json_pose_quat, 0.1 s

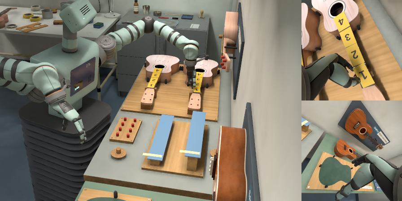R 381 -433 287, 0 0 -100, 97 -25 0, 81, tips 13 -10 103, 18 89 104, 3 90 105. L 482 453 87, 41 -50 -76, 48 -59 65, 13, tips 12 -22 105, 12 -58 105, 5 -36 62. Base. Camera 1005 -1164 934, -38 79 -49, 90 44 2
{"right": {"position": [0.381, -0.433, 0.287], "rotation": [0.001, 0.792, 0.610, 0.001], "gripper": 0.081, "thumb": [0.013, -0.010, 0.103], "index": [0.018, 0.089, 0.104], "middle": [0.003, 0.090, 0.105]}, "left": {"position": [0.482, 0.453, 0.087], "rotation": [0.324, 0.885, 0.314, 0.116], "gripper": 0.013, "thumb": [0.012, -0.022, 0.105], "index": [0.012, -0.058, 0.105], "middle": [0.005, -0.036, 0.062]}, "base": [0.000, 0.000, 0.000]}

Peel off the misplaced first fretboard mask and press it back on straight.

{"left": {"position": [0.482, 0.453, 0.088], "gripper": 0.012, "thumb": [0.013, -0.021, 0.105], "index": [0.013, -0.056, 0.105]}}
